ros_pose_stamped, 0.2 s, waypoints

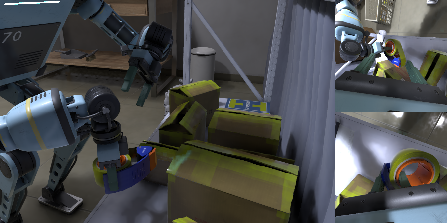R 521 -100 460, 4 2 -100, -66 75 -1, 33. L 467 78 622, 1 -71 -70, -1 70 -71, 85. Base. Camera 917 -535 899, -44 80 -40, 88 48 0
right_pose: {position: {x: 0.5208, y: -0.1002, z: 0.4603}, orientation: {x: -0.354, y: 0.935, z: 0.003, w: 0.021}}
right_gripper: {position: 0.0331}
left_pose: {position: {x: 0.4667, y: 0.0776, z: 0.6219}, orientation: {x: -0.006, y: 0.923, z: -0.384, w: 0.005}}
left_gripper: {position: 0.0850}
base: {forward: 0.0000, left: 0.0000, turn_left: 0.000}

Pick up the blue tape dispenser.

right_pose: {position: {x: 0.5287, y: -0.0730, z: 0.5053}, orientation: {x: -0.554, y: 0.824, z: 0.004, w: 0.120}}
right_gripper: {position: 0.0000}
left_pose: {position: {x: 0.4678, y: 0.0714, z: 0.6219}, orientation: {x: -0.007, y: 0.923, z: -0.384, w: 0.004}}
base: {forward: -0.0001, left: -0.0001, turn_left: 0.001}
